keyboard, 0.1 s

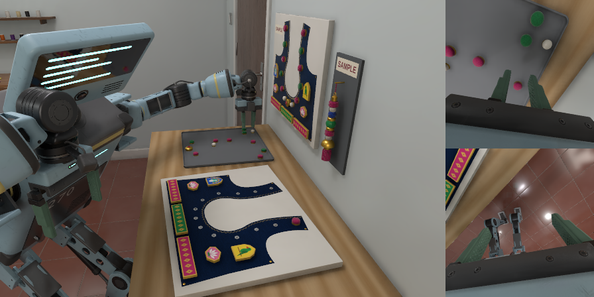R -294 372 502, 0 100 0, -36 0 -93, 110. L 108 520 1335, 1 100 -4, 97 0 22, 32. Base. Camera 590, -1 43 90, 100 1 0

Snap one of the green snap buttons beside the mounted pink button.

L> a3 f5 w20 i1 e1
